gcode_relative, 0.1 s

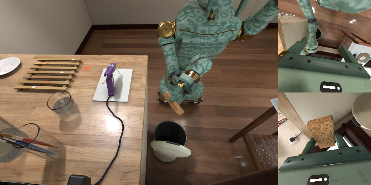R 684 -209 852, 69 -54 -48, -23 47 -85, 61. L 411 -34 1118, 0 0 -100, 0 100 0, 110. Camera 1052 -319 1381, -61 -9 -78, -8 100 -5

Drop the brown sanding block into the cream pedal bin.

T1 G91 G1 X-1.2 Y7.3 Z-23.5 A0.0 B3.2 C2.4 S51.1
